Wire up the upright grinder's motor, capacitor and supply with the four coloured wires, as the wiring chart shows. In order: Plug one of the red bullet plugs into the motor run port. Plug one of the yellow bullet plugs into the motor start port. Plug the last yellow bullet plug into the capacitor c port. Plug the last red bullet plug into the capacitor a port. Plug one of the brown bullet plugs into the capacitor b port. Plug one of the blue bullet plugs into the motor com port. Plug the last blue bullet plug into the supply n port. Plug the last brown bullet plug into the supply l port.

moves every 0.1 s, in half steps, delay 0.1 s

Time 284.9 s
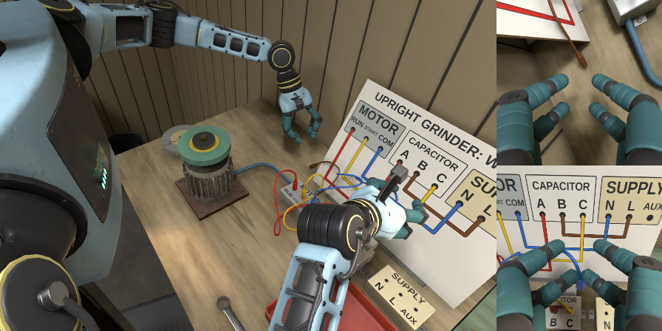C546 R567615333572546552559499419029t519477631i519523631m481509628r481492627e493608238 L539643414537586464407531478025t519521631i519480631m481480631r481520631e444577436

L497530488441470480500i500499500
L497532483440470481500
L498534482440472484500
L501536481448478487500
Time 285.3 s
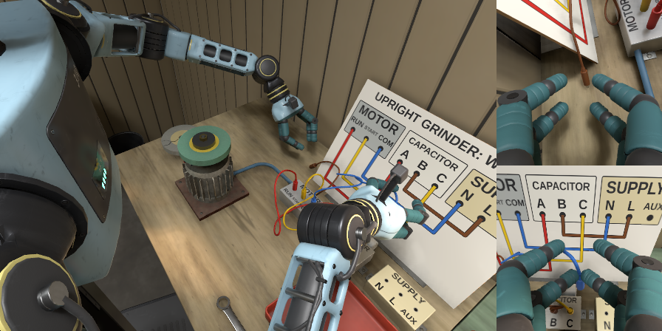C546 R567615333572546552559499419029t519477631i519523631m481509628r481492627e493608238 L539647411553566446417528452026t519521631i519479631m481479631r481521631e438586434

L504534481457484488500
L507532480473490493500
L507526480
L505516486
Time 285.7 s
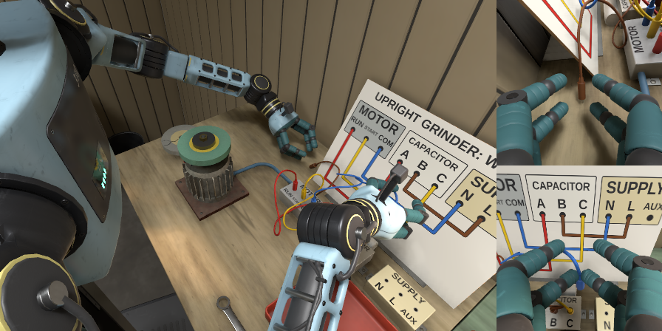C546 R567615333572546552559499419029t519477631i519523631m481509628r481492627e493608238 L541653408561549438423520439026t519521631i519479631m481479631r481521631e439594428

L501506491
hold
hold
hold
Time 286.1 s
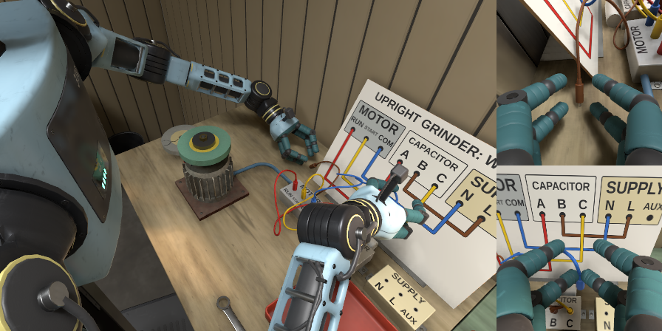C546 R567615333572546552559499419029t519477631i519523631m481509628r481492627e493608238 L541654407562548438423519439026t519521631i519479631m481479631r481521631e439594428

L507504490
L514510483
L519512477
L519512477
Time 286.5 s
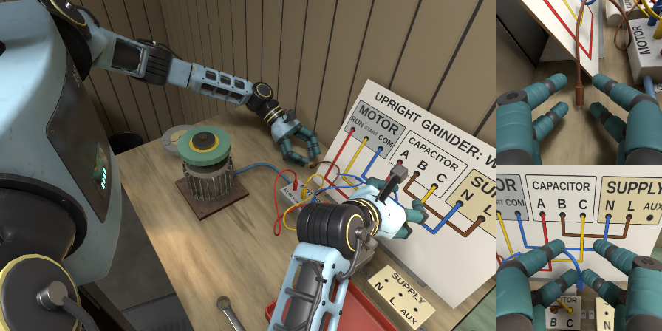C546 R567615333572546552559499419029t519477631i519523631m481509628r481492627e493608238 L543656405562548438423519439026t519521631i519479631m481479631r481521631e441595426

L517510480
L512508484
L507504490
L502500494
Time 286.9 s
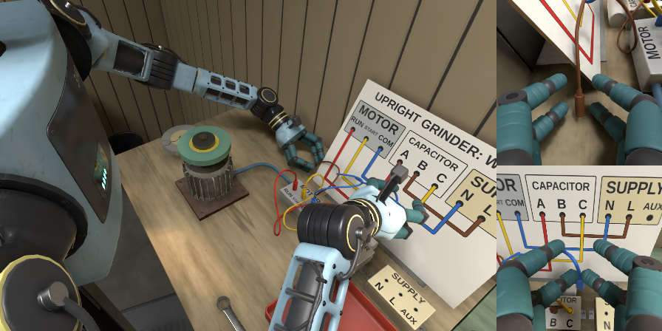C546 R567615333572546552559499419029t519477631i519523631m481509628r481492627e493608238 L546658402562548438423519439026t519521631i519479631m481479631r481521631e444597424

hold
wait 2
Lm500512498r500488498
hold
Lm500512498r500488498
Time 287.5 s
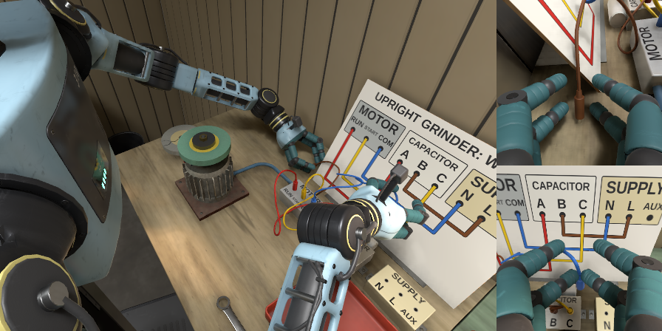C546 R567615333572546552559499419029t519477631i519523631m481509628r481492627e493608238 L546658402562548438423519439026t519521631i519479631m481484630r481516631e444597424

Lm500511498r500489498
Lm500512497r500488497
Lm500512496r500488496
hold
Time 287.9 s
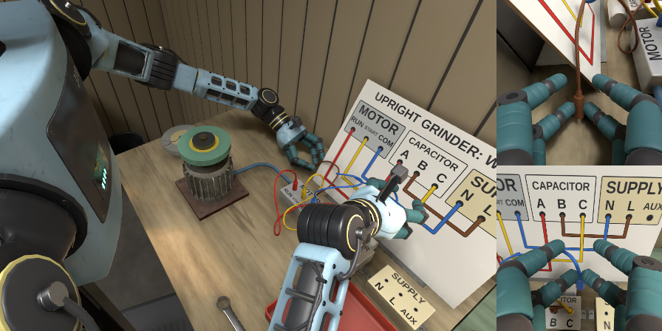C546 R567615333572546552559499419029t519477631i519523631m481509628r481492627e493608238 L546658402562548438423519439026t519521631i519479631m481488631r481512631e444597424

hold
hold
L494492498
L488484499e489488515
L481474499500498503500
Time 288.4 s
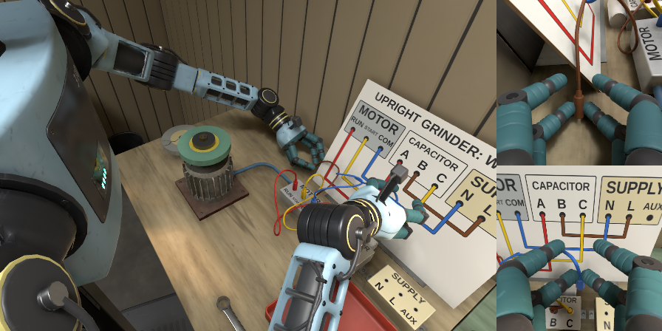C546 R567615333572546552559499419029t519477631i519523631m481509628r481492627e493608238 L546657402562548438423519439026t519521631i519479631m481488631r481512631e443596425

R498500496 L475464497503496507500
R504500488 L472456495505490514500
R510504475 L473452490506486519500
R518514461 L471452486508482523500
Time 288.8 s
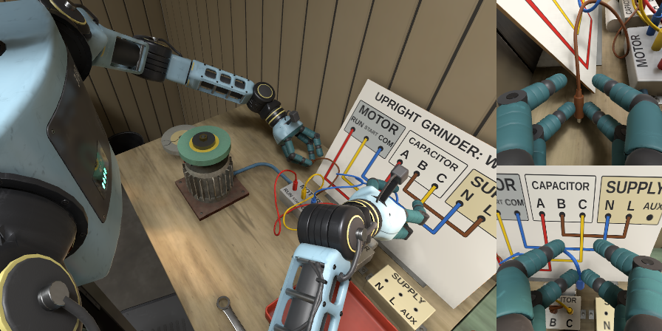C546 R568615332572546552559499419029t519477631i519523631m481509628r481492627e493607237 L542652402562553441425517436026t519521631i519479631m481488631r481511631e437589432

R525526449 L473450483509480526500
R525540444 L471450482509478526500
R521548446e488484462 L472452480509476526500
R514554456 L474458481508478523500
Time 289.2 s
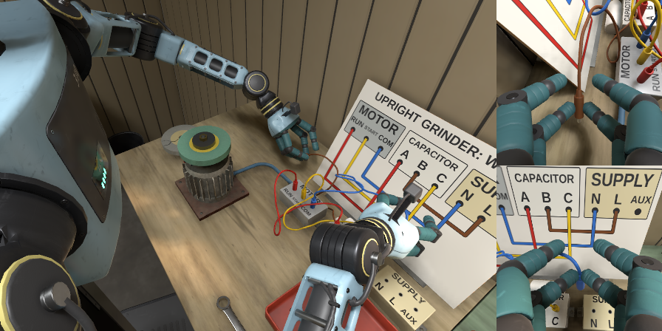C546 R572620324572546552559499419029t519477631i519523631m481509628r481492627e491605231 L537644399560564452431510428026t519521631i519479631m481488631r481511631e435577439

R509550470 L479464485508482520500e504450515
R503544482 L483472490505486514500
R501532491 L489480492503490510500
R498518496 L491488496
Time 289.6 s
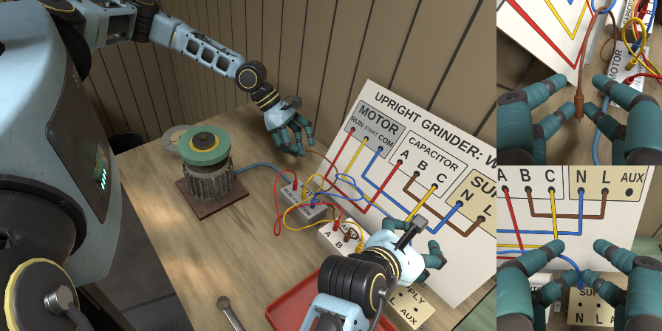C546 R573628320572546552559499419029t519477631i519523631m481509628r481492627e489605229 L534638397557572461438507422026t519521631i519479631m481488631r481511631e434570441

L495494496
hold
R498500499
hold
hold
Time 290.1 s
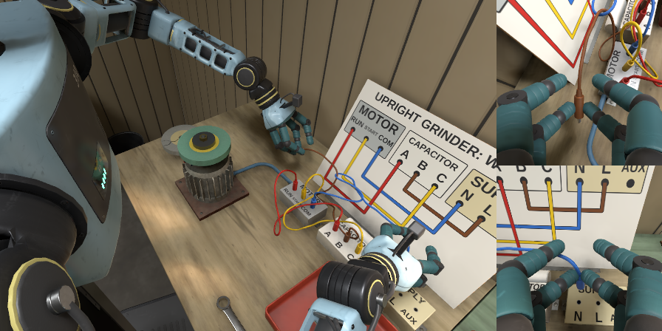C546 R573630319572546552559499419029t519477631i519523631m481509627r481492627e488605229 L533637397556573462439506421026t519521631i519479631m481488631r481511631e434570441

R494508495501500498500
R489518492505500496500
R483528490508500496500
R481530489508500496500
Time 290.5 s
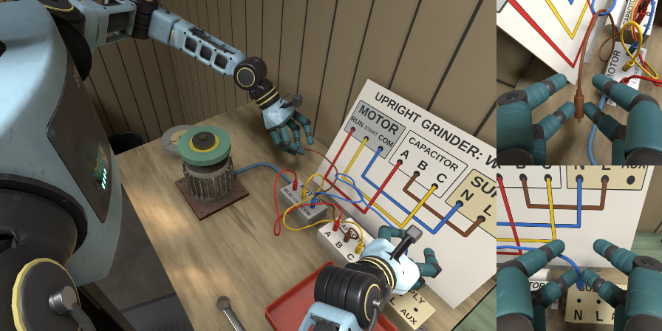C546 R572633319572544553559500419029t519477631i519523631m481509627r481492627e486606228 L533637397556573462439506421026t519521631i519479631m481488631r481511631e434570441

R484532491505500496500
R489530492504500498500
R494532495
R497530498501500498500
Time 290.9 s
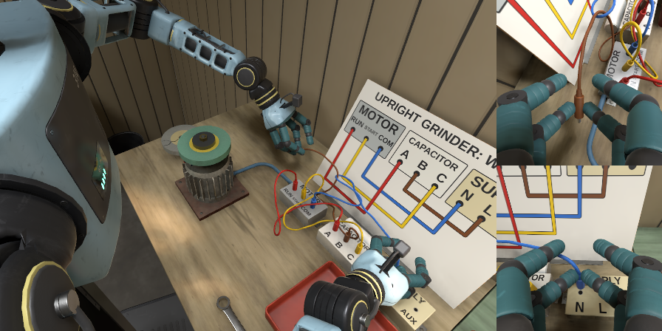C546 R570638317573542554559501419029t519477631i519523631m481509627r481492627e481609229 L533637397556573462439506421026t519521631i519479631m481488631r481511631e434570441

R498526499
R498522499
R498512499
hold
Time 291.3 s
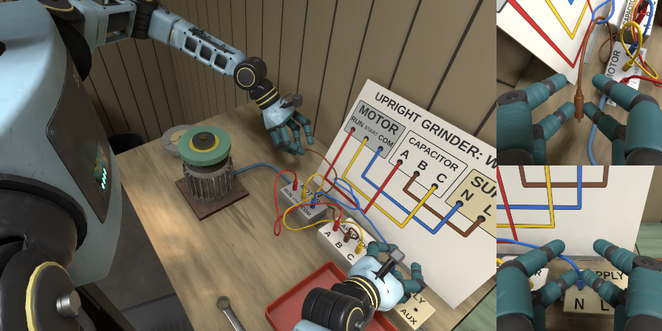C546 R570642318573541554559501419029t519477631i519523631m481509627r481492627e480610230 L533637397556573462439506421026t519521631i519479631m481488631r481511631e434570441

hold
hold
R498506499
R498512499
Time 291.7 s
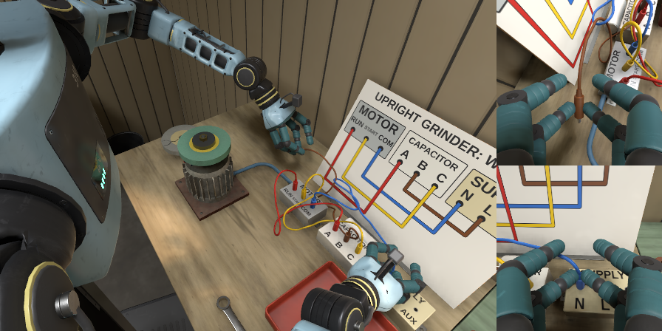C546 R570642318573541554559501419029t519477631i519523631m481509627r481492627e480610230 L533637397556573462439506421026t519521631i519479631m481488631r481511631e434570441

R498516499
R501518498
R501520498
R501522498
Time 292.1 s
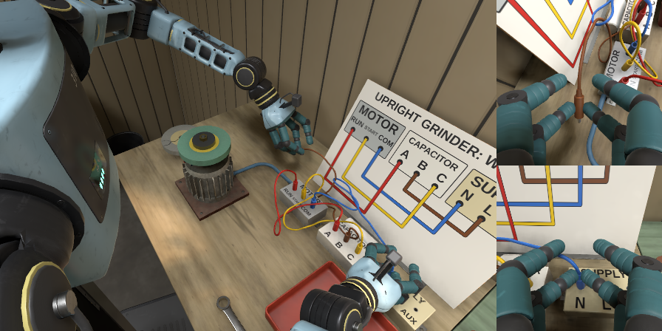C546 R570643318573541554559501419029t519477631i519523631m481509627r481492627e480611231 L533637397557573462439506421026t519521631i519479631m481488631r481511631e434570441

R501520498
hold
hold
hold
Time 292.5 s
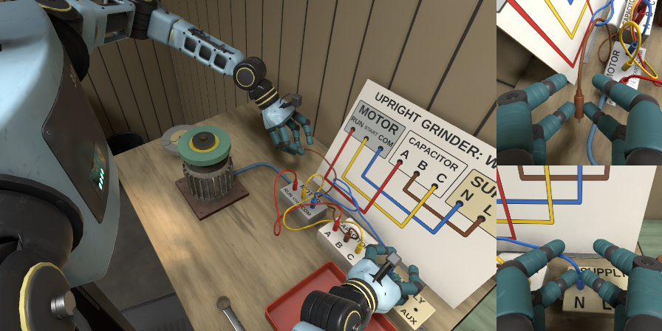C546 R570644318573541554559501419029t519477631i519523631m481509627r481492627e479611232 L533637397556573462439506421026t519521631i519479631m481488631r481511631e435570441

R501506498t500504500i500496499m500506503r500494503
R501502498t500504499i500493498m500503502r500498502
R501500498t500508498i500487496m500496500r500505500
R497498498t500501500i500499500m500508502r500491502e504496495
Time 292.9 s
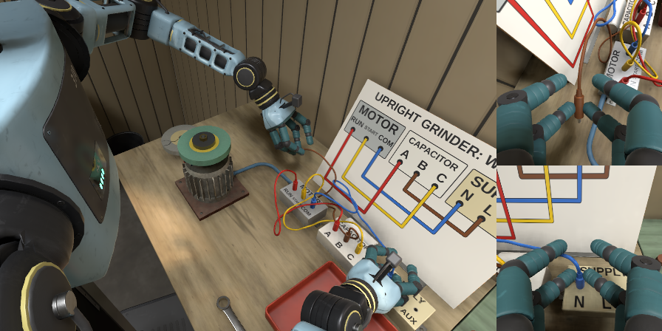C546 R571645318573541554559501419019t519481630i519516630m481512629r481489629e480611231 L533638397556573462439506421026t519521631i519479631m481488631r481511631e435570441

R481494486t500500501m500509503r500490502
R461492472i500505502m500510502r500489502 L497496498
R437484454t500499501m500504501r500496501 L498488496
R421472448503500502500m500501500 L499478494502498501500
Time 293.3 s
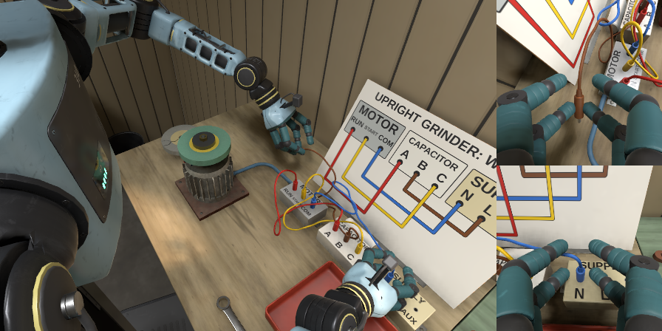C546 R566644314573541554559501419022t519480632i519518631m481521631r481479631e476609227 L533637397556573462439505421026t519521631i519479631m481488631r481511631e434570441

R423444477513494517500m500498500r500502500 L494462491503494507500
R433416521525488533500t500501500e533438440 L485452487505490514500
R443406565534482549500r500501500 L474446484506486519500
R447410590537480558500 L466448483508482523500
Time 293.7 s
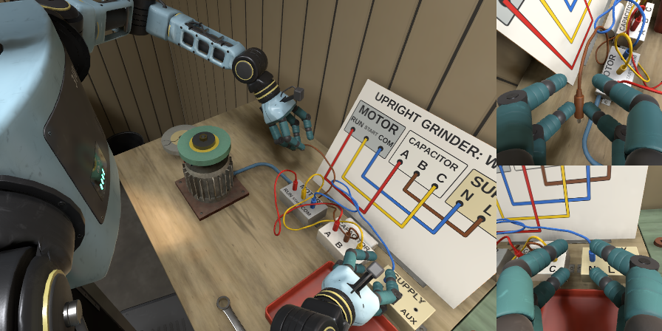C546 R554632315564545562561519423022t519481632i519519631m481519631r481481631e476601217 L531630395554578466443504418026t519521631i519479631m481488631r481511631e434567442

R447420605535480565500t500500499 L458448482510480524500
R444426612532480565500 L451452482510478524500
R442434618528480567500 L453458483509480521500
R444440622525480568500e571520583 L458466487509482519500
